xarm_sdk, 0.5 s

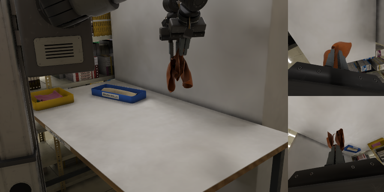R 459 -46 372, 11 50 -86, -98 20 0, 2. L 487 86 327, 0 0 -100, 98 -21 0, 12. Base. Camera 22 -938 514, 29 91 -29, 95 -32 -4
right.set_servo_cartesian([458.6, -45.5, 372.2, -180.0, 31.0, -101.8])
right.set_gripper_position(15)
left.set_servo_cartesian([486.9, 86.5, 326.7, 179.9, 0.0, 77.9])
left.set_gripper_position(93)
base.move(0.0, 0.0, 0.0)

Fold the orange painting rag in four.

right.set_servo_cartesian([458.9, -45.0, 389.6, -179.9, 26.0, -101.8])
right.set_gripper_position(0)
left.set_servo_cartesian([487.2, 94.7, 327.6, 180.1, 0.8, 78.9])
left.set_gripper_position(273)
